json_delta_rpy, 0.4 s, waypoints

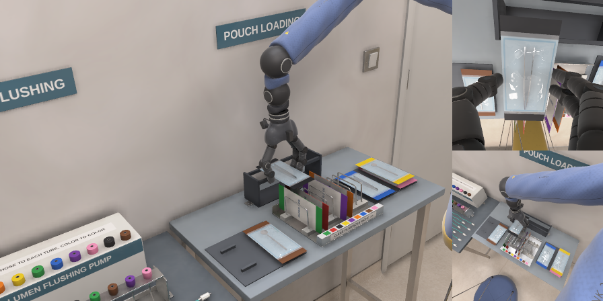R 706 -167 148, -4 -8 -100, -31 -95 8, 82, tips 0 -54 177, 15 50 178, -15 51 178. Base. Camera 21 936 859, 57 -69 -44, -79 -61 -6

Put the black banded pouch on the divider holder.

{"arm": {"position": {"x": 17.8, "y": -146.4, "z": -0.2}, "rotation": {"roll": -1.7, "pitch": 0.4, "yaw": 0.1}, "grip": 0.44, "thumb": {"thumb_x": 0.0, "thumb_y": 3.5, "thumb_z": -0.1}, "index": {"index_x": 0.0, "index_y": -2.0, "index_z": -0.2}, "middle": {"middle_x": 0.0, "middle_y": -1.1, "middle_z": -0.2}}}
